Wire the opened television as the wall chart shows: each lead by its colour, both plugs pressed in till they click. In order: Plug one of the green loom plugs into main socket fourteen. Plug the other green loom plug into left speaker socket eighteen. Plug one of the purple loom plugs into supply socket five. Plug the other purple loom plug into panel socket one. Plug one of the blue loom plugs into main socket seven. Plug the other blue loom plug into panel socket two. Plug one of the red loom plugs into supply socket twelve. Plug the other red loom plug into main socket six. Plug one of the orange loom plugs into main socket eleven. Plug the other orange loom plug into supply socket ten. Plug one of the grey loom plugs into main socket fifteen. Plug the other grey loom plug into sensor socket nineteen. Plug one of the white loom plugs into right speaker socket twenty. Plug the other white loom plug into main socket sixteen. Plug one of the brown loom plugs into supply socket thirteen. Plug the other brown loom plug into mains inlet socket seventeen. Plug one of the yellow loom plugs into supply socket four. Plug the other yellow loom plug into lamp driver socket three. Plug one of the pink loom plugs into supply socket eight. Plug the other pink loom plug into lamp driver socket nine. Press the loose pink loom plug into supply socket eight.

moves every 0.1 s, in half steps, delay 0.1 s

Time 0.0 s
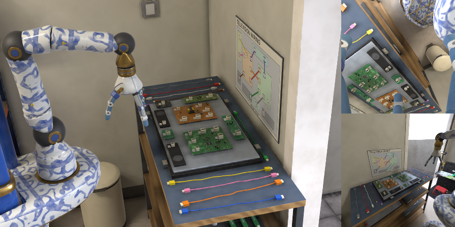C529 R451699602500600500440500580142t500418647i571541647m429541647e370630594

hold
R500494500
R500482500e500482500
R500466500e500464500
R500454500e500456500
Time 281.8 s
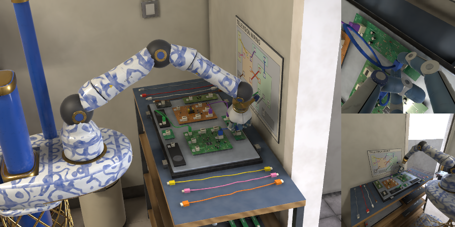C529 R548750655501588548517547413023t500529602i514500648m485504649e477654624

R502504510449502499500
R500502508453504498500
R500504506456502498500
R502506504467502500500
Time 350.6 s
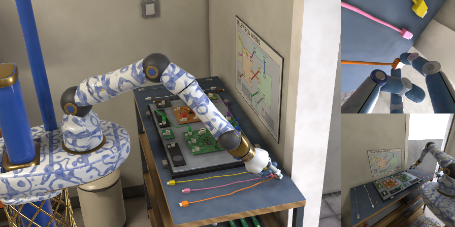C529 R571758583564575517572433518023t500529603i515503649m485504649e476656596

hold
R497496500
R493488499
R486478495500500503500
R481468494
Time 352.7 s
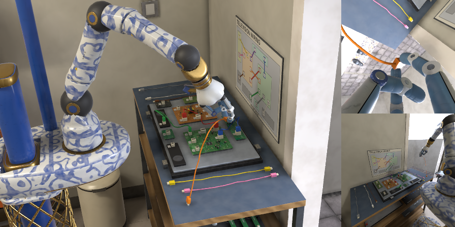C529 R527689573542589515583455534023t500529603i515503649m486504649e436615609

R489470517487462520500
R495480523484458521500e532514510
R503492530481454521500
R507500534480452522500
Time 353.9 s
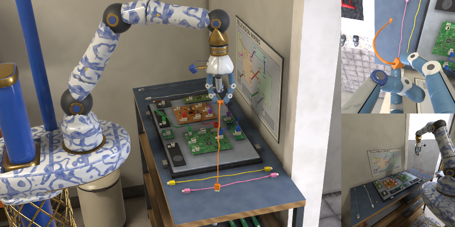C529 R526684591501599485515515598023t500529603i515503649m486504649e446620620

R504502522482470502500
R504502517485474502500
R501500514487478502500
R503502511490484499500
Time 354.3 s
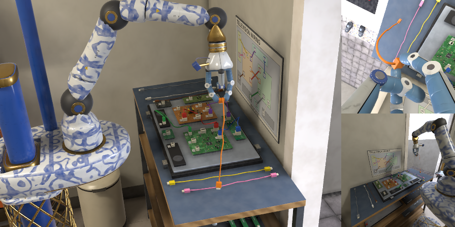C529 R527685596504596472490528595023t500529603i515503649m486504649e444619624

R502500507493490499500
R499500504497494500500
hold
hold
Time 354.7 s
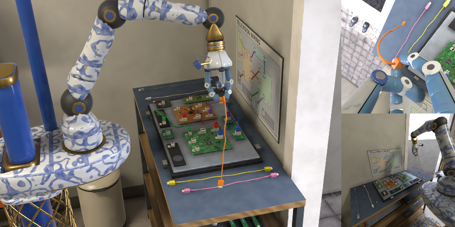C529 R527685597507594467481533592023t500529603i515503649m486504649e442618625

R500498500499500499500
hold
R500500500500500500500
hold
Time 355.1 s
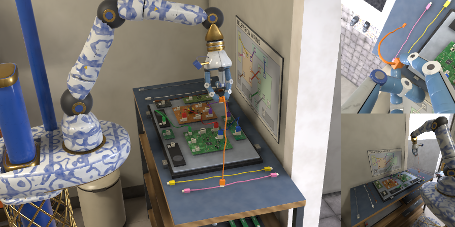C529 R527685597508594467481534592023t500529603i515503649m486504649e442618625

hold
R500504506
R499508513
R500516524
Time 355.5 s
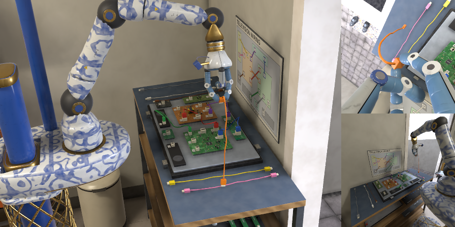C529 R527686598507594467481534592023t500529603i515503649m486504649e442618625

R500526535497500500500
R500534554493500499500
R498538574491500498500
R494542589487500496500e501510550
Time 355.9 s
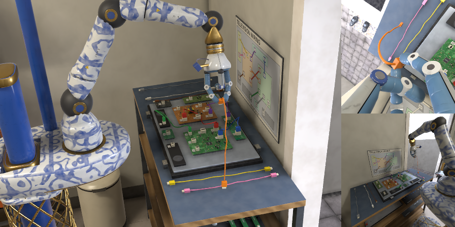C529 R527691606508593465482536591023t500529603i515503649m486504649e442619628

R493546597483500498500e504516561
R493548605479500497500
R489552609477500495500
R488560608476500494500
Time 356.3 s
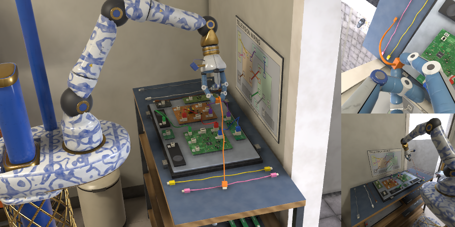C529 R525703630510587451483550585023t500529603i515503649m486504649e444624645

R490568602474500495500
R493574594476498497500
R491582587477498495500
R493582572483500495500
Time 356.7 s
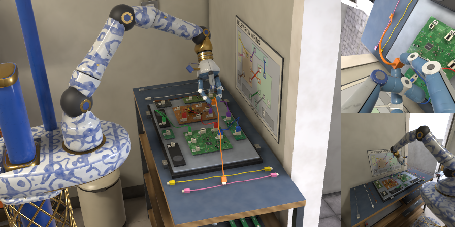C529 R523718651513575436484566574023t500529603i515503649m486504649e448639663

R494580560487500496500
R495576547490500499500
R496566534494500497500e507558536
R498552523499498499500e503542527
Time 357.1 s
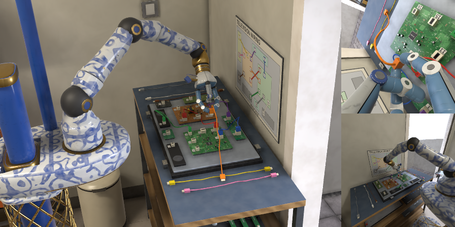C529 R522733662514569429486573567023t500529603i515503649m486504649e451651672

R498536514
R499524507
R499514504
R500506503
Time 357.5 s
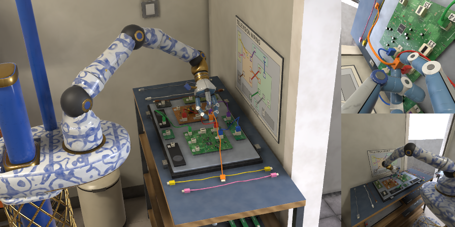C529 R521742666515568428486573566023t500529603i515503649m486504649e451658676

hold
hold
R490502499
R480504498501502499500
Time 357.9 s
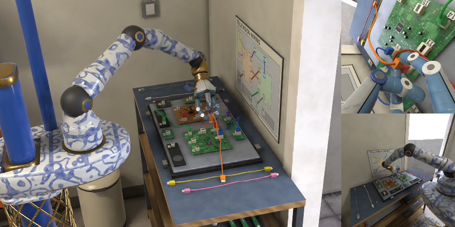C529 R521743666515568428486573567023t500529603i515503649m486504649e452659676

R467508497503504497500
R457512496503504497500
R464514497503502497500
R479516497503502497500
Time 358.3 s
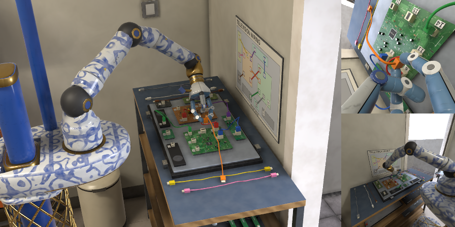C529 R514745666515569429489573568023t500529603i514503649m486504649e448655677

R493514496
R501508496
R503504497
hold
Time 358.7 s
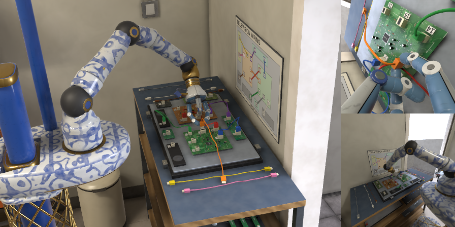C529 R512748665515569430490572569023t500529603i515503649m486504649e447655678

hold
hold
R500502500
R501504499
R504506498
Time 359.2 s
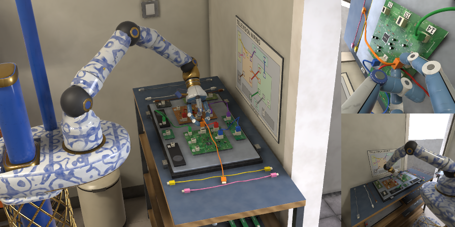C529 R512749665515569430490572569023t500529603i515503649m486504649e447655678

R504506498
R503506497
R503504497
R501504499
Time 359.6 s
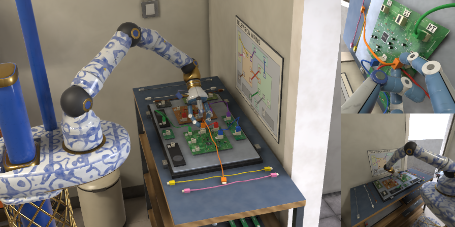C529 R513750665515569430490572569023t500529603i515503649m486504649e448656678

R500506500
R500506500
R501506499
hold
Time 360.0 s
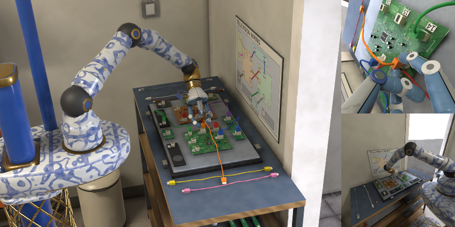C529 R513751665515569430490572569023t500529603i515501649m486502649e448657678

hold
R500502497507500501500
R501502496516500504500
R501502493524498506500
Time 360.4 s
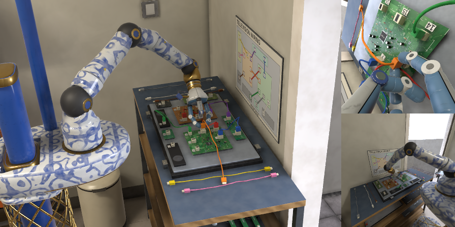C529 R513751665515571431490571570023t500529603i515500649m486502648e448656677

R501502493534498507500
R501502493539498508500
R501504490541500508500
R502506491543500509500
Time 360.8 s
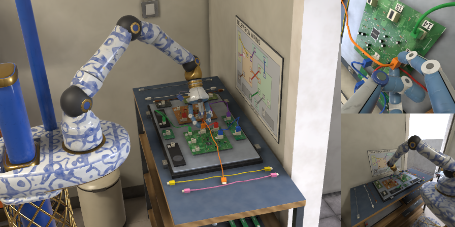C529 R513751665511587452486549586022t500529603i515499648m486500648e451643665

R502504491544498511500
R501502490543498509500
R501504490541498508500
R501506493539498508500
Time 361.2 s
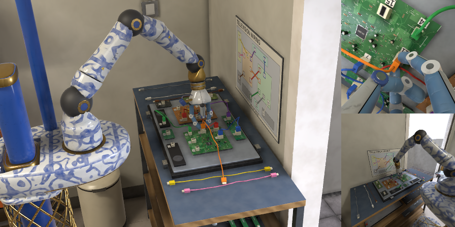C529 R513751664506598481482519597022t500529603i515500648m486501648e455635649

R503506494536500508500
R501506496527500506500
R500504497517500505500
R500504500504500501500
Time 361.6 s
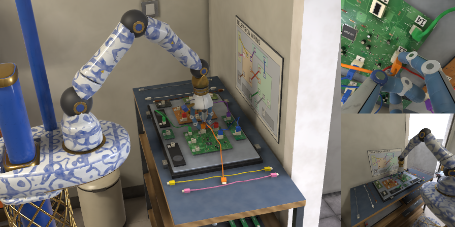C529 R513751663502600502482498598022t500529603i515500649m487502648e458633639

R500504503493500499500
R500502503493500499500
hold
R500504500
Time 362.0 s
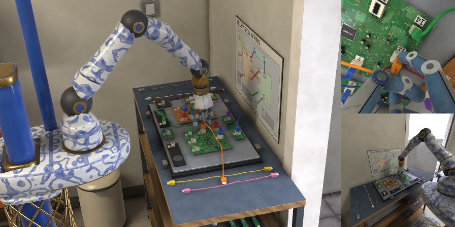C529 R513751664502600501482499598022t500529603i515500649m486502648e458633640

hold
Rt500496507
Rt500488520
hold
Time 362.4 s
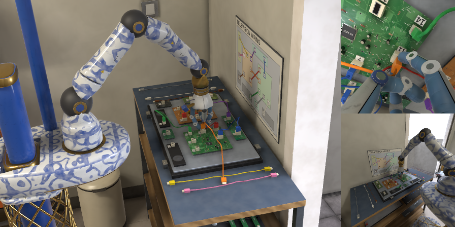C529 R513751664502600501482499598022t500528604i515500649m486502648e458633640

Rt500491515
Rt500496508
Rt500497506
hold
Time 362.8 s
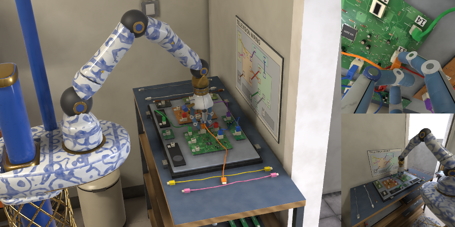C529 R513751664502600501482500598015t500518624i515500648m486501648e458633640

hold
hold
hold
hold
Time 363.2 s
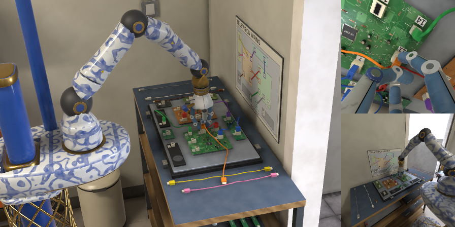C529 R513751663502600501482500598015t500517626i515500648m486501648e458633640

R500506503497502500500
R500506503496504502500
R500508503496506504500
R501510501497508506500
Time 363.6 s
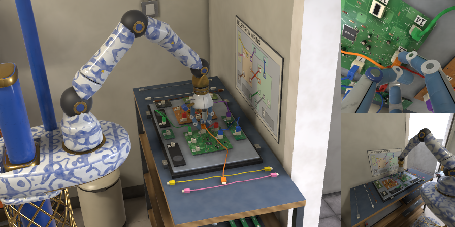C529 R513751663501600499484502599014t500517626i515499648m486501648e458633641

R501512501
hold
R499514501500494503500
R500514500499488504500
